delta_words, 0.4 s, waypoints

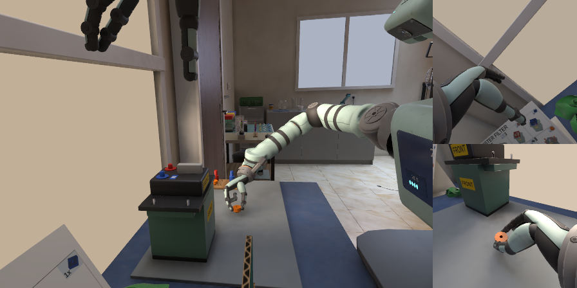R 50 377 765, 9 71 -70, -99 0 -12, 10, tips 13 23 104, 13 55 105, 5 38 53. L -71 -32 276, -34 94 5, 93 34 -14, 81, tips 13 10 103, 18 -89 104, 3 -90 105. Base. Camera 413, -1 22 98, 100 4 0

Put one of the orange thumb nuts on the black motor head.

R left 1 down 1 near 1 tipaway 0 close 10t501511497i502489497m500500500 L right 0 tipaway 0 B500500500
